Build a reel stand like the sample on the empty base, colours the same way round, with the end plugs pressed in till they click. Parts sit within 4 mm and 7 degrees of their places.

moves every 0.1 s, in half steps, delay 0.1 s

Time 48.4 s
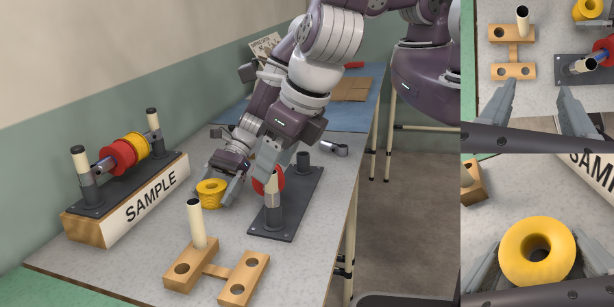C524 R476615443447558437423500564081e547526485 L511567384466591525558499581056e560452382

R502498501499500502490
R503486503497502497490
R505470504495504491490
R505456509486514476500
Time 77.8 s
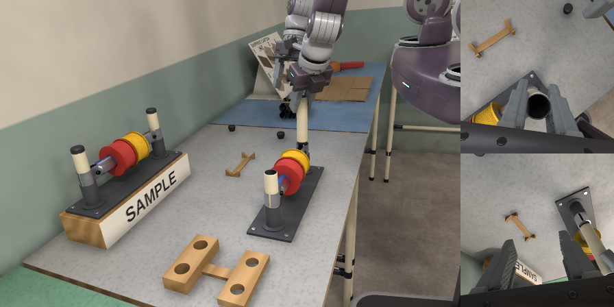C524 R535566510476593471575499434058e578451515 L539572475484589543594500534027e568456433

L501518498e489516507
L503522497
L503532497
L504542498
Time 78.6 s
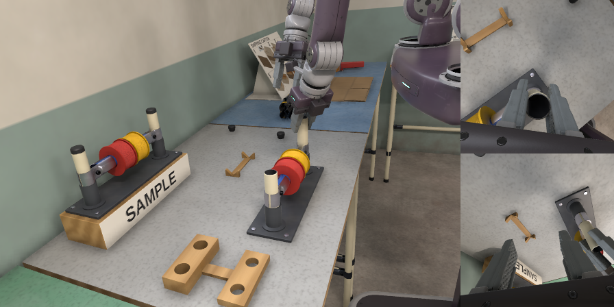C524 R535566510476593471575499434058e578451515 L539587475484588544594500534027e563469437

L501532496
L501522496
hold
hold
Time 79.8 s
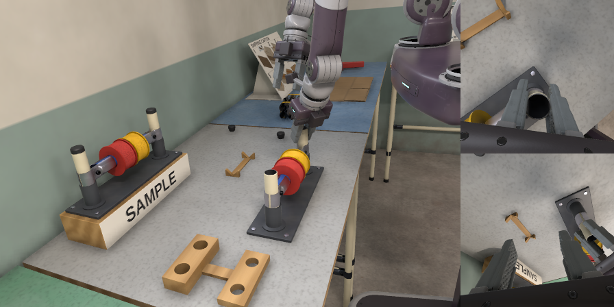C524 R535567511475593472577501437058e578451515 L539592475484588544594500534027e561474439

R499500533525450523500 L503482490
R499504536534432531500 L507464485
R502512538540424530500 L509442476
R502518541544422529500 L510428466
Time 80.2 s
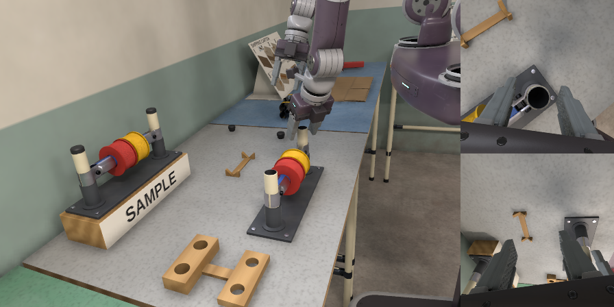C524 R535568519468593479594527479058e580452517 L540585473484588544594500534056e564467435

R501530543546420526500 L509426448
R500540544549420523500 L508430428
R500552547550420518500 L508440413498500499500
R503560547551420514500 L507452404
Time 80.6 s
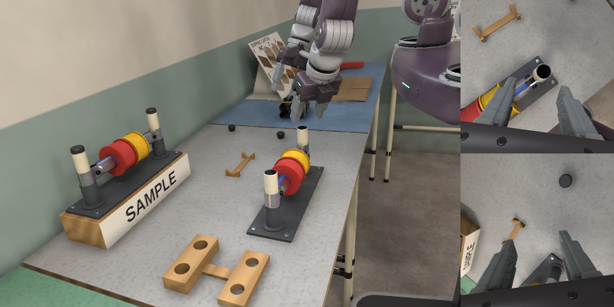C524 R535577528463592490582538543058e579459521 L541571459484588544594500534056e569454423

R503572547552420509500 L507464401
R503580544552422507500 L508474397497500500500
R502582538549428504500 L507484394
R504576532543436502500 L506492393
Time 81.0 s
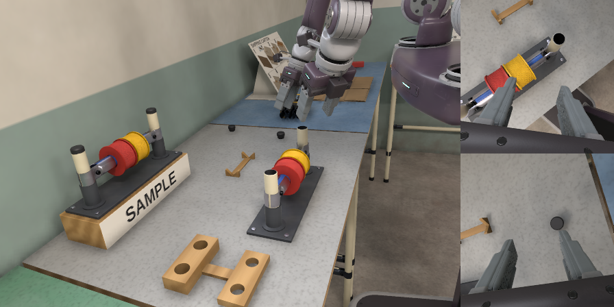C524 R535594537461592500541517589058e582477522 L542565438484588544594500534056e572447409

R505558522534452500500e514550496 L508502397497500497500e503500440
R503538513523470498500 L507510404
R501518506511484499500 L506512424
R499504502 L505512447
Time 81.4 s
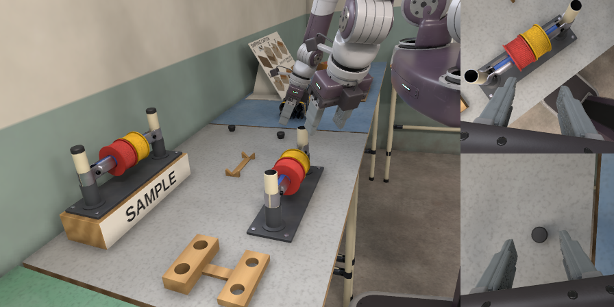C524 R535603541462592506517501599058e582486522 L543566420484589544594500534056e571448397

R502500501502500501500 L505508473
hold
hold
hold
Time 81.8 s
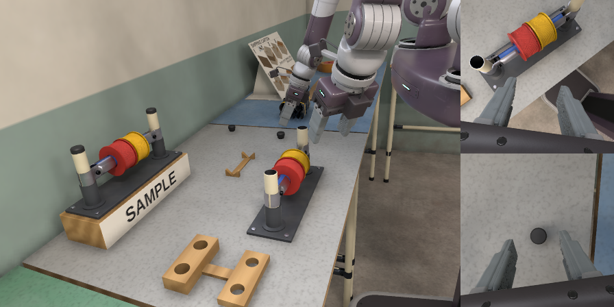C524 R535603541461592506517500599058e583487521 L543567416485589543594500534056e570449395

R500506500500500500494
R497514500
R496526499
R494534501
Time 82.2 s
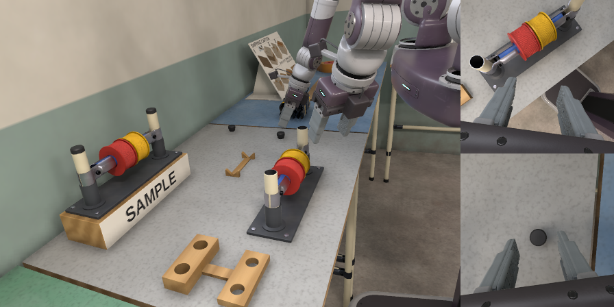C524 R534606541462592506517500599052e581490522 L543567416485589543594500534056e570449395

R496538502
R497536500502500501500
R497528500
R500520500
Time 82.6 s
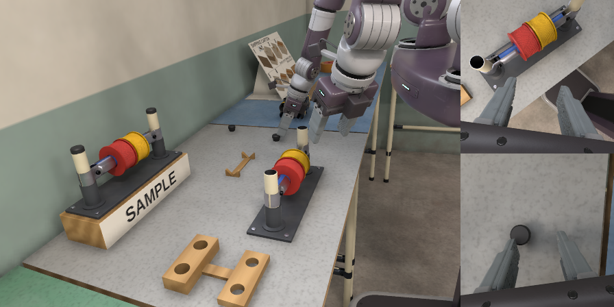C524 R533614541461592507517500599052e580498522 L543567416485589543594500534056e570449395

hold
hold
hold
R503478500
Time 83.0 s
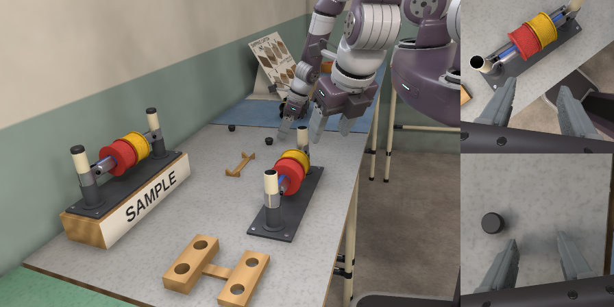C524 R533615541461592507517500599052e581499522 L543567416485589543594500534056e570449395

R504458498
R502446491500494500500
R494446482500486500500
R473458464500476500500
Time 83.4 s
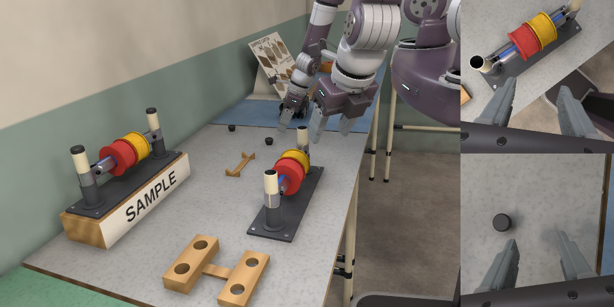C524 R533606540461592505513500599052e581490521 L543567416485589543594500534056e570449395

R454476449498468499500
R456492450498470499500
R465500463500476500500
R483502480
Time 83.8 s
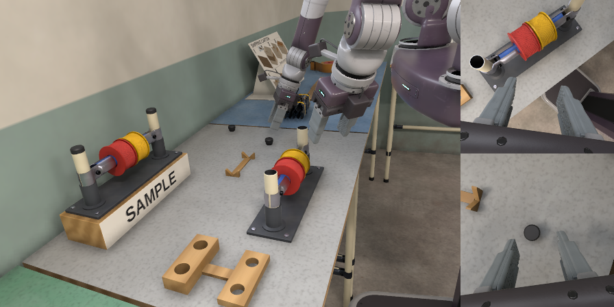C524 R524603531461592498493499600052e574487519 L543567416485589543594500534056e570449395

hold
hold
hold
R501506498498498499500
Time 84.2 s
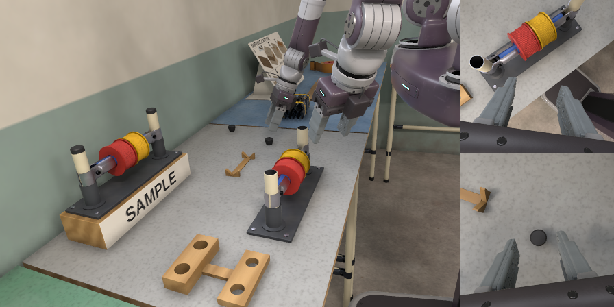C524 R523603530461592497491500600052e573487519 L543567416485589543594500534056e570449395

R500514500
R499524502
R498532499
R498538499
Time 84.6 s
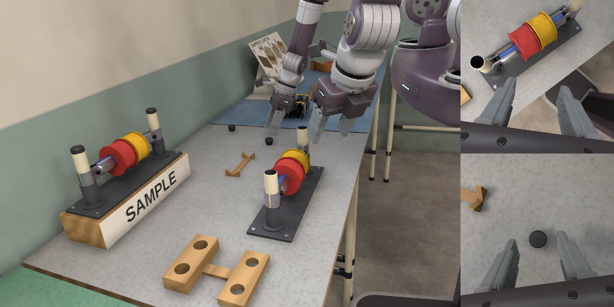C524 R523608530462592496490500600052e571492520 L543567416485589543594500534056e570449395

R497536500
R498528499
R498518499
R500508500
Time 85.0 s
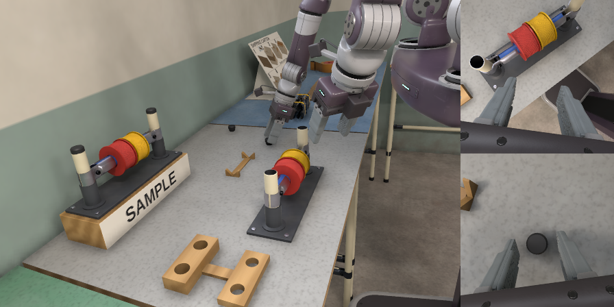C524 R522615530462592496490500600052e570498520 L543567416485589543594500534056e570449395

hold
hold
hold
R501498498499500502460
R501498498499500502460
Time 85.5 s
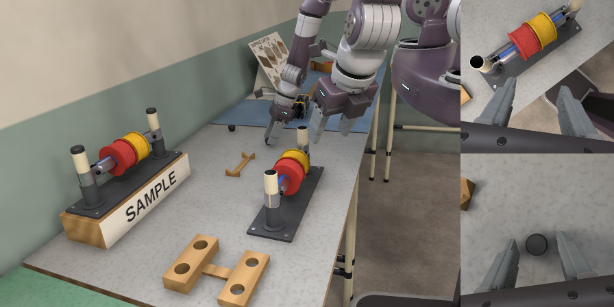C524 R522615530461592496490501600031e570499520 L543567416485589543594500534056e570449395

R502498501500500500469
hold
R501488498
R504468495
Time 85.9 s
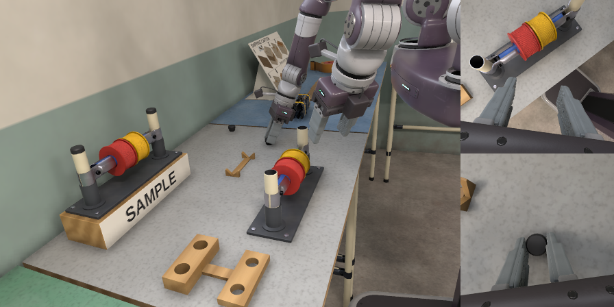C524 R522615530461592496490501600027e570498520 L543567416485589543594500534056e570449395

R507442488500494500500
R511420475500486500500
R515406460500480500500
R519404449500476500500
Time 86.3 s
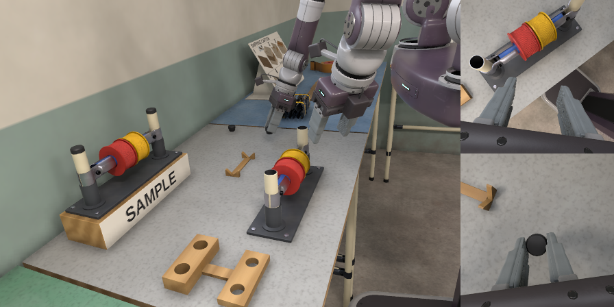C524 R523599526461592493482500598027e573484517 L543567416485589543594500534056e570449395

R524408437498476499500 L501498498
R528414429498476499500
R530424421498474499500
R535434412498472499500
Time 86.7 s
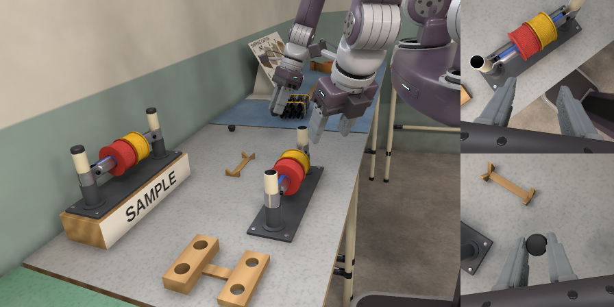C524 R528581512462592487466499594027e580466510 L543567416485589543594500534056e570449395

R538452404498472499500
R538472401498470499500
R535490412498470499500
R527502434497476497500
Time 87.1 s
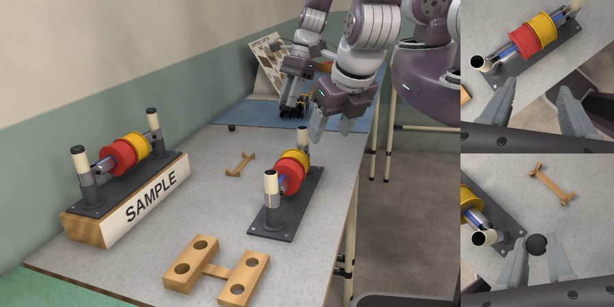C524 R535575493466592481448499585027e586459500 L543567416485589543594500534056e570449395

R516506462497484497500
R508504484
hold
hold
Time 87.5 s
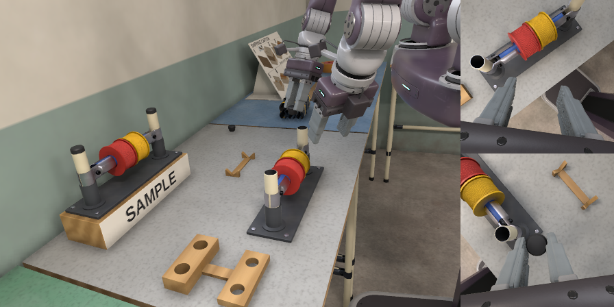C524 R537576488469592477442500581027e585460499 L543567416485589543594500534056e570449395

hold
R509500476
R516504453
R520506439500500503500
R518508437
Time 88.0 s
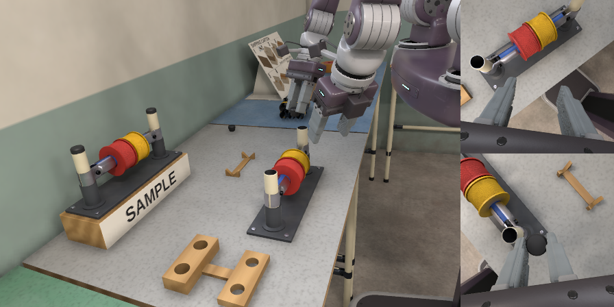C524 R538576481468592478442500582027e588461494 L543567416485589543594500534056e570449395

R516512453
R509514474
R504516493
R503518500
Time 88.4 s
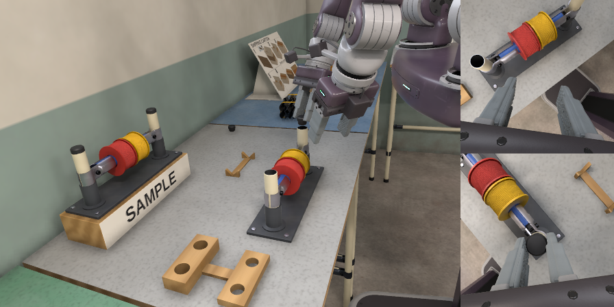C524 R541579473467592478442499582027e590465491 L543567416485589543594500534056e570449395

R502518501
R502516501
R503516500
R503514500
